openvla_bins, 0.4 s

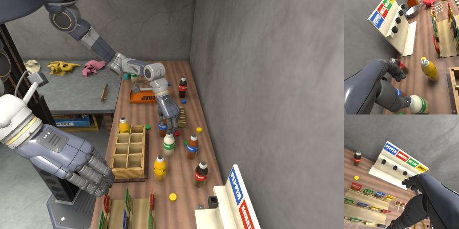R -188 126 429, -4 75 66, 99 12 -8, 96, tips 15 -12 123, 21 106 124, 4 106 125, -13 107 122, -28 104 102. L -26 55 874, -4 79 62, -58 -52 63, 42, tips 15 -19 124, 24 -75 125, 6 -76 125, -10 -40 66, -21 -39 59. Base. Camera 834, 4 -75 -66

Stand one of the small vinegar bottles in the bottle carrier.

128 128 128 128 128 128 255 128 128 128 128 128 128 128 128 128 128 128 128 128 128 128 141 119 147 138 124 125 110 128 128 128 128 128 128 128 128 128 128 128 128 128 128 128 128 128 128
